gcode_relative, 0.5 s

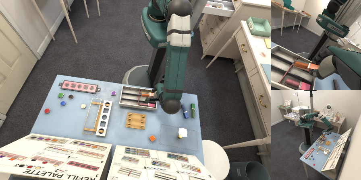R 196 452 893, 16 -18 -97, -49 -87 7, 17, tips 15 30 124, 21 60 125, 4 64 125. Base. Camera 440 758 1599, -19 -44 -88, -97 24 9

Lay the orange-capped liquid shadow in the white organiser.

G91 G1 X-0.6 Y-0.9 Z-28.0 A2.3 B-0.6 C-0.7 S1.4
